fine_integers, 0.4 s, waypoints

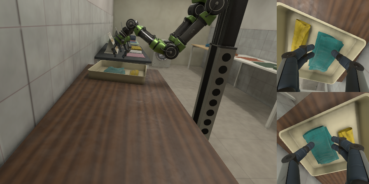R 667 -135 1010, 3 0 -100, -96 28 -2, 44, tips 0 -31 145, 12 30 147, -12 30 147. L 669 117 1011, 2 -1 -100, 96 27 2, 44, tips 0 31 146, 12 -30 147, -12 -30 146. Base. Camera 471 1402 1249, 2 -93 -37, -99 -6 10
66670,-13451,101024,-18669,24976,-178,4444,0,-3131,14542,1152,3007,14668,-1151,3041,14676,66899,11679,101115,18795,24888,142,4398,0,3118,14557,1151,-3001,14657,-1151,-2979,14638,0,0,0

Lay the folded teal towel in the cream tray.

64604,-14283,101646,-18415,25476,-29,4493,0,-3170,14598,1152,3017,14660,-1151,3078,14686,64697,12699,101757,18514,25345,-46,4417,0,3160,14548,1151,-3023,14658,-1152,-3072,14651,-1,-4,-1
